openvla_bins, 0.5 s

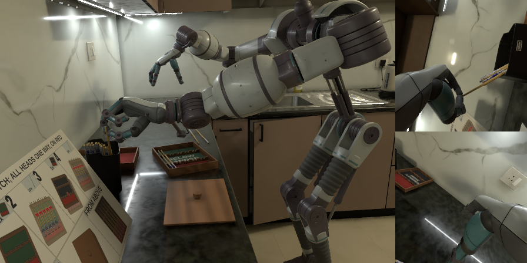R -155 -252 1686, 4 96 28, -98 9 -16, 119, tips 21 -14 152, 30 130 154, 6 130 155. L -246 5 884, -69 59 -42, 71 67 -23, 0, tips 24 -49 133, 28 -67 135, 9 -55 81. Base. Camera 1284, -4 -96 -28

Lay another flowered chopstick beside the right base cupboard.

128 128 128 128 128 128 255 128 128 128 128 128 128 128 128 128 131 115 107 129 124 122 1 128 128 128 128 128 128 128 128 128 128 128 128
